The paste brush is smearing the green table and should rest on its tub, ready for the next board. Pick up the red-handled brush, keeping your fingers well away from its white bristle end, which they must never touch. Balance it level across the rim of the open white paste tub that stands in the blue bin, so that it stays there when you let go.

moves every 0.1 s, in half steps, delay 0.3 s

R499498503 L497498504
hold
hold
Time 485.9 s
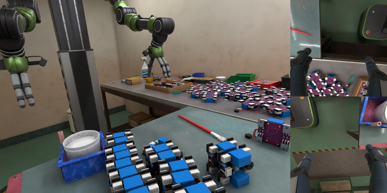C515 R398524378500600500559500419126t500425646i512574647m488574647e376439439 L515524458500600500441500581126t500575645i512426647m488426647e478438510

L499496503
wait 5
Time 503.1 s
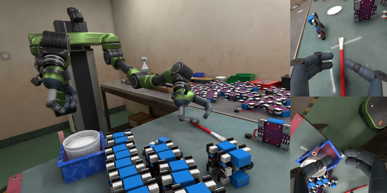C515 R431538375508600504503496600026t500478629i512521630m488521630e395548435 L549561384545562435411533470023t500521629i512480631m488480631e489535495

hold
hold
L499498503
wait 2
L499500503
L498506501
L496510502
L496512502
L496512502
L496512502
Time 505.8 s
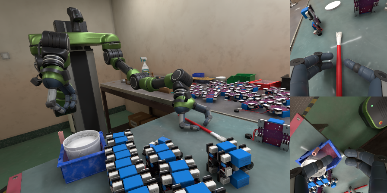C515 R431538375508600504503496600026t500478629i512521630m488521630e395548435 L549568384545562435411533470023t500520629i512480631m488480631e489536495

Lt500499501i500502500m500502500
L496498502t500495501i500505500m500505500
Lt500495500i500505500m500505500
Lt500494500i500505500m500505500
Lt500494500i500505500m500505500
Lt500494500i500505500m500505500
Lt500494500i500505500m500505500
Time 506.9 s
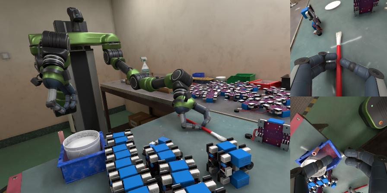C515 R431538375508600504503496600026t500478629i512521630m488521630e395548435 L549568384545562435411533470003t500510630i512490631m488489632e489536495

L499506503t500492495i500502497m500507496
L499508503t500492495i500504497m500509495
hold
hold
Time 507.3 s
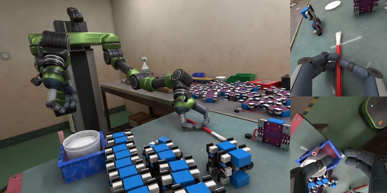C515 R431538375508600504503496600026t500478629i512521630m488521630e395548435 L549569384545561435411533470000t500508629i512493630m488488632e489536495

hold
hold
hold
hold
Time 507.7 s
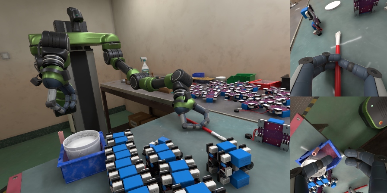C515 R431538375508600504503496600026t500478629i512521630m488521630e395548435 L549569384545561435411533470000t500507629i512496628m488488631e489536495

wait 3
L493504503500492500500
L485500505501484502500
L477500507501474502500
L469500509498466501500t500495497
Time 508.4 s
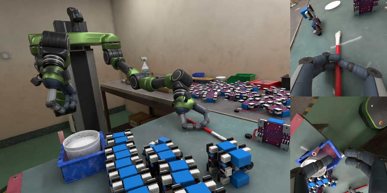C515 R431538375508600504503496600026t500478629i512521630m488521630e395548435 L549569384546561435411533469000t500507629i512496628m488488631e488536495

L463500507498462501500m500511495
L461500508500460500500
L461498506500460500500
L461498508500460500500
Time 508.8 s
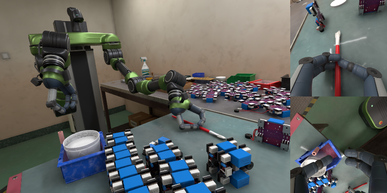C515 R431538375508600504503496600026t500478629i512521630m488521630e395548435 L545569385554562443416533456000t500507629i512496628m488487631e484542496

L461498508497460499500
L461498508497460499500
L461498508499460498500
L461500508500460500500
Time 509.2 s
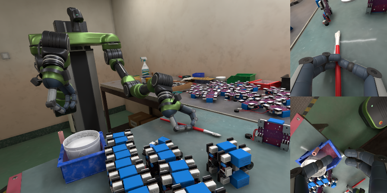C515 R431538375508600504503496600026t500478629i512521630m488521630e395548435 L539569386566562457429533438000t500507629i512496628m488488632e476548495

L461500508500460500500t500495497m500510494
L462498509500460500500t500498499i500499501m500508495
L461498510500460500500t500497499m500509495
L461498510500460500500t500496498m500510495
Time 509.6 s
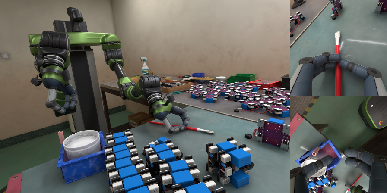C515 R431538375508600504503496600026t500478629i512521630m488521630e395548435 L533569387574562474446533422000t500507629i512496628m488488632e469550493

L458498509500462500500t500495497i500501499m500510494
L461500510500462500500t500494497
L459500511500460500500
L459498511500460500500t500495497
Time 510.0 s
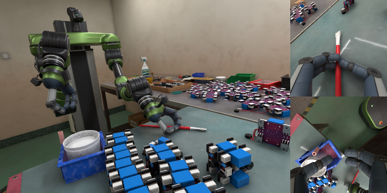C515 R431538375508600504503496600026t500478629i512521630m488521630e395548435 L526569389578562495468533411000t500508629i512496629m488488631e462547489

L458500509500460500500t500494497m500511494
L458500509500462500500
L461500510500464500500t500495497m500510494
L465500510500468500500m500511494
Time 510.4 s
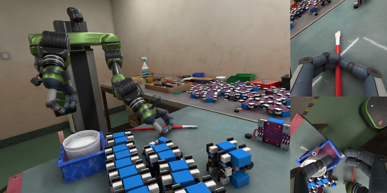C515 R431538375508600504503496600026t500478629i512521630m488521630e395548435 L519569391577562514490533406000t500507629i512496628m488488631e457541484

L471500510500474500500t500494497
L477500507500480500500
L486502507500488500500
hold
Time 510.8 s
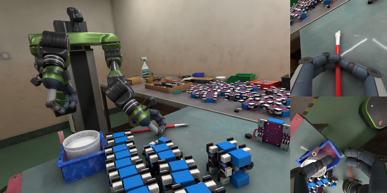C515 R431538375508600504503496600026t500478629i512521630m488521630e395548435 L513569392574562527507533406000t500507629i512496628m488488631e455534479

hold
hold
L500498504
hold
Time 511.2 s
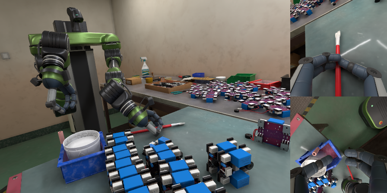C515 R431538375508600504503496600026t500478629i512521630m488521630e395548435 L511569393572562533514533407000t500507629i512496628m488488632e453529477

hold
hold
Lt500495497m500510494
Lt500498499m500504498
Lt500501500i500499500m500499500
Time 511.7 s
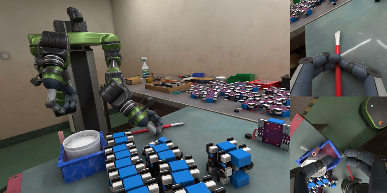C515 R431538375508600504503496600026t500478629i512521630m488521630e395548435 L511569393572562533514533407000t500507629i512496628m488488632e453529477

Lt500502500i500498500m500498500
Lt500504500i500496500m500497500
Lt500505500i500495500m500496500
Lt500513500i500488501m500491499
Lt500512500i500486502m500491499
Lm500495499
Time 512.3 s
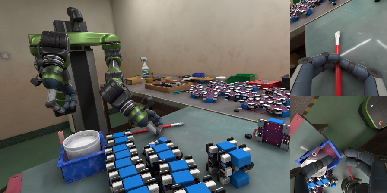C515 R431538375508600504503496600026t500478629i512521630m488521630e395548435 L511569393572562533514533407002t500509629i512495628m488486632e453529477

Lt500506501i500493502
Lt500504501
Lt500504501
hold
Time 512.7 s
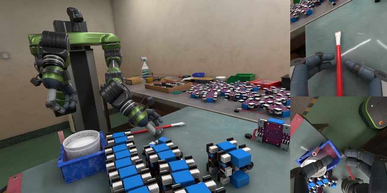C515 R431538375508600504503496600026t500478629i512521630m488521630e395548435 L511568393572562533514533407023t500520629i512482629m488478631e453529477

Lt500504501
L499502503
L499496503
L499488503
L500474504
L500458504t500501501
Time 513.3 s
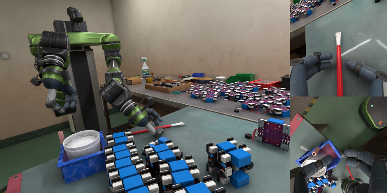C515 R431538375508600504503496600026t500478629i512521630m488521630e395548435 L511568393572562532514533407027t500522629i512479631m488478631e453528477

L500436504t500498500
L503422505
L528418511497494499500
L562422519493488499500
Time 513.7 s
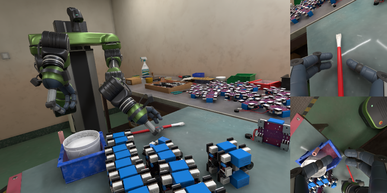C515 R431538375508600504503496600026t500478629i512521630m488521630e395548435 L511565393572562532514533407030t500525630i512479631m488478631e453528477

R513486505 L588428526490484498500
R531472509498498501500 L600432532490484498500
R562466517496494502500 L601432538490484498500
R589468523495490503500 L600434540489484496500
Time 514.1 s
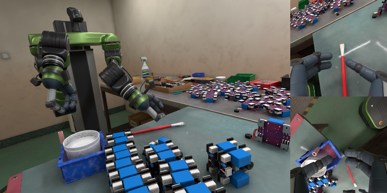C515 R431538375508600504503496600026t500478629i512521630m488521630e395548435 L515552394571562533516532407028t500523630i512479631m488478631e456525476

R610478529495488503500 L597432544489484496500
R617486530495488503500 L596434547491484495500
R620498531495488503500 L595432549491484495500
R619504529495488503500 L592434551491484495500
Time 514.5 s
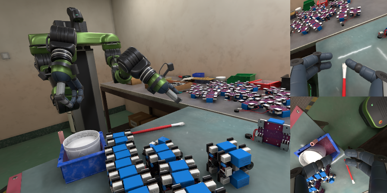C515 R442533377507600502499498600026t500478629i512521630m488521630e404541437 L534539400568563537527525407028t500523630i512479631m488478631e467519477

R619512529495488503500 L591434554491484495500
R617518530494488501500 L588434557491484495500
R617526530494488501500 L587434560491484495500
R614534529494488501500 L584434564491484495500
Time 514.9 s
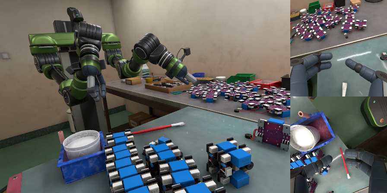C515 R463532382504600500492500600026t500478629i512521630m488521630e414535443 L551528408566564540537519409028t500523630i512479631m488478631e476513479

R609542527494490501500 L576438561491486495500
R603552525494490501500 L566444557493488495500
R595564523494490501500 L552454548494490496500
R586578521496490500500 L539462539496492497500
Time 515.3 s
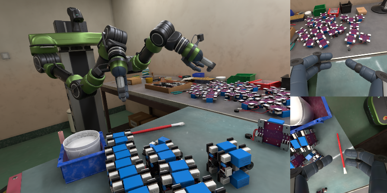C515 R484538387503600497485503599026t500478629i512521630m488521630e421529449 L566516419563565543546513412028t500523630i512479631m488478631e484507482

R567584519496492500500 L524476526497494499500
R546586513 L510488515499496498500
R528574507
R512562503
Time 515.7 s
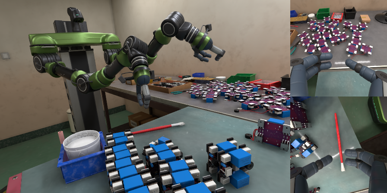C515 R499547391501600494479506598026t500478629i512521630m488521630e426525453 L575510426562565544551509414028t500523630i512479631m488478631e488505484

R503538501
hold
R496504502
hold
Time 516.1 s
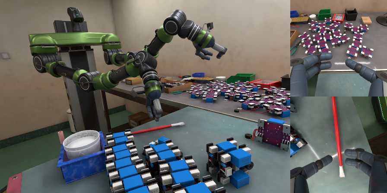C515 R506562392501600493478507597026t500478629i512521630m488521630e427525455 L577508428561565545552509415028t500523630i512479631m488478631e489504485

hold
hold
hold
L496496502
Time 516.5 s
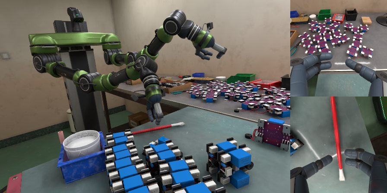C515 R506564392502600493478507597026t500478629i512521630m488521630e427526455 L577508428562565545552509415028t500523630i512479631m488478631e489504485

R496498500 L494496501
hold
hold
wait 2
R498502501500498500500
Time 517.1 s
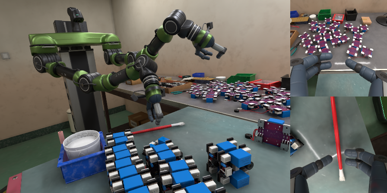C515 R506564392502600493478507597026t500478629i512521630m488521630e427526455 L576508427562565545552509415028t500523630i512479631m488478631e489504485

R497506499
R499510498
R499512498500498500500
R499512498
R499510498
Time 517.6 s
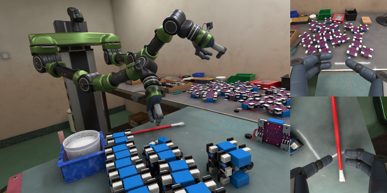C515 R506564392502600493477507597026t500478629i512521630m488521630e427526455 L576508427562565545552509415028t500523630i512479631m488478631e489504485

R498510501
R496512502
R496512502
R496512502
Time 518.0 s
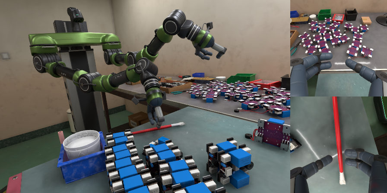C515 R507567391502600493476507597026t500478629i512521630m488521630e427526455 L576508427562565545552509415028t500523630i512479631m488478631e489504485

R496510502
R496510502
R496508502
R496506502
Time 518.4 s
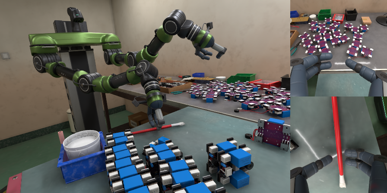C515 R507569391502600493476507597026t500478629i512521630m488521630e427526455 L576508427562565545552509415028t500523630i512479631m488478631e489504485

R496506502
R496506502
R496508502
R496498502
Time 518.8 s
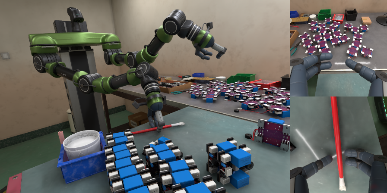C515 R507571391502600493476507597026t500478629i512521630m488521630e426527455 L576508427562565545552509415028t500523630i512479631m488478631e489504485

Ri500501501m500501501
hold
Ri500501501m500501501
Ri500501501m500501501
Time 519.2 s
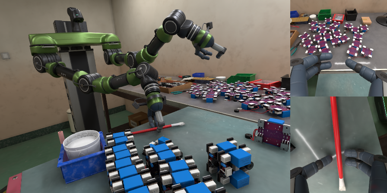C515 R507571391502600494476507597025t500478629i512521630m488521630e426527455 L576508427562565545552509415028t500523630i512479631m488478631e489504485

hold
Rt500505500i500496501m500496501
Ri500495500m500495500
R497500499t500505500i500495500m500495500
R497500499t500505500i500495500m500495500
R497498499498500501500t500505500i500495500m500495500
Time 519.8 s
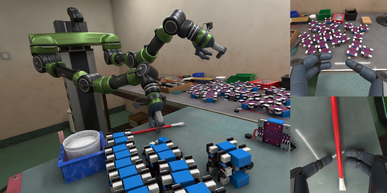C515 R507571392502600494476507597022t500480629i512520631m488520631e426527455 L576508427562565545552509415028t500523630i512479631m488478631e489504485

Rt500505500i500495500m500495500
Rt500505500i500495500m500495500
Rt500501500i500499500m500499500
R496500502t500503498i500498499m500498499
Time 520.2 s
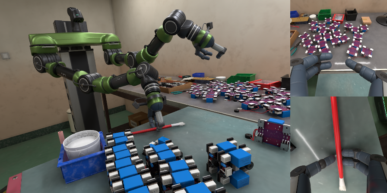C515 R507571391501600493476507597012t500485629i512514631m488514631e426526455 L576508427562565545552509415028t500523630i512479631m488478631e489504485

R496502502t500503497i500498498m500498498
R496502502t500504497i500496498m500497498
R496502502t500504498
R496502502i500497499m500497499
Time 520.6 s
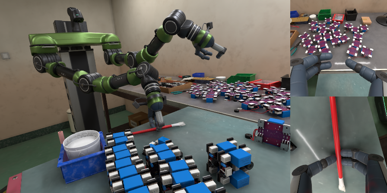C515 R507571391501600493476507597007t500488630i512512631m488512631e427526455 L576508427562565545552509415028t500523630i512479631m488478631e489504485

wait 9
R496498502
R496492502
R496484502
R496476502
R496466502
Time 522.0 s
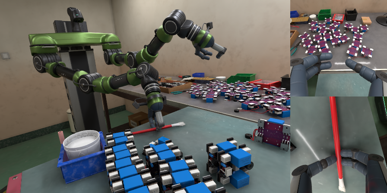C515 R507571391501600493476507597007t500488629i512512630m488512630e427526455 L576508427562565545552509415028t500523630i512479631m488478631e489504485

R496460502
R496450500
R492438497
R481418489
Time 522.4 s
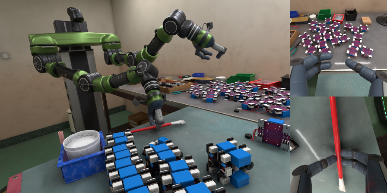C515 R507567391501600493476507597007t500488629i512512631m488512630e427525455 L576508427562565545552509415028t500523630i512479631m488478631e489504485

R468402480
R452400465
R438406455497502499500
R425420445
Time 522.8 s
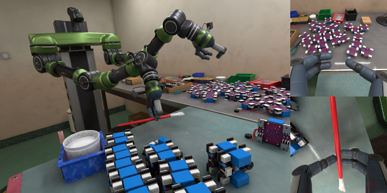C515 R506558391501600493476507597007t500488629i512512631m488512630e427523454 L576508427562565545552509415028t500523630i512479631m488478631e489504485

R415434439495502498500
R410450435495502498500
R407464432496502500500
R403476429496502500500
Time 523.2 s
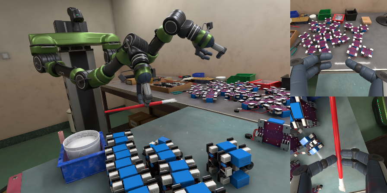C515 R496542383502600492477509597007t500488629i512512631m488512630e425522449 L576508427562565545552509415028t500523630i512479631m488478631e489504485

R401486428496502500500
R401496428495502498500
R401506428495502498500
R403518429496502500500
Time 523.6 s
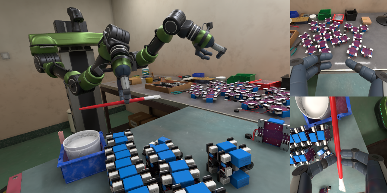C515 R481535371502599489478511597007t500488629i512512631m488512630e418525442 L576508427562565545552509415028t500523630i512479631m488478631e489504485

R407528432496504500500
R418538442
R434544452496502500500
R456544468
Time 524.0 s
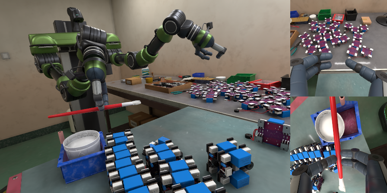C515 R462536356503599486479515597007t500488629i512512631m488512630e407532434 L576508427562565545552509415028t500523630i512479631m488478631e489504485

R474540484
R487526495
R496512500
hold
